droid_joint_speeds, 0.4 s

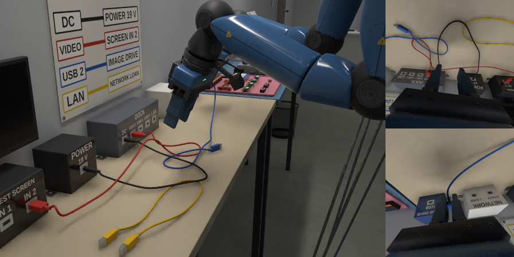R joints 31 12 90 14 -79 -31, 546 -439 97, 45 0 -89, 0 100 0, 15. L joints -20 -5 118 -4 -90 11, 458 96 132, 39 -6 -92, 15 99 0, 40. Torso joints 801. Base. Camera 164 863 389, 30 -90 -33, -95 -32 0

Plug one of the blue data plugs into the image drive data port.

[0.05, 0.05, -0.10, 0.02, 0.03, -0.06, 1.00, 0.00, 0.00, 0.00, 0.00, 0.00, 0.00, 0.58, 0.000, 0.000, 0.000, 0.000]
